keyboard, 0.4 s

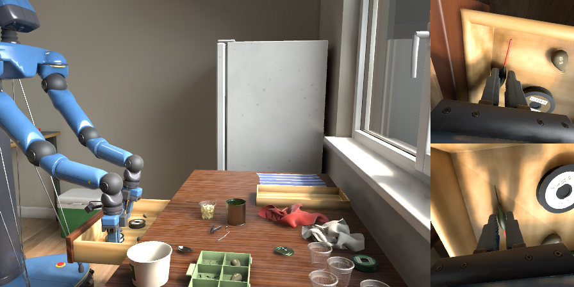R -347 556 1138, 0 100 0, 4 0 100, 16. L -383 552 1430, -20 98 -5, 97 19 -17, 15. Base. Camera 1215, 0 17 99, 100 0 0

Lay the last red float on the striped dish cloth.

R> r36 l1 x2 L> d10 r50 w3 x2
